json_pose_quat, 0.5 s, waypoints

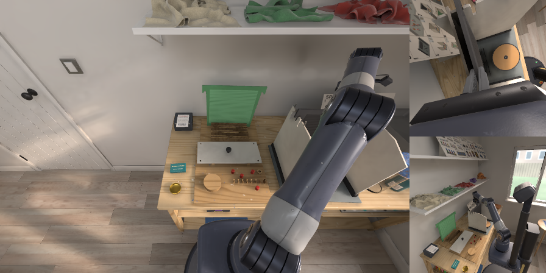R 542 -433 352, -2 -30 -95, -100 4 1, 7. Base. Head 0 49. Camera 20 152 786, 66 0 -75, 0 -100 0
{"arm": {"position": [0.542, -0.433, 0.352], "rotation": [0.113, 0.683, -0.714, 0.105], "gripper": 0.007}, "base": [0.000, 0.000, 0.000], "head": [0.001, 0.849]}

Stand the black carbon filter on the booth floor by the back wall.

{"arm": {"position": [0.543, -0.433, 0.330], "gripper": 0.005}}
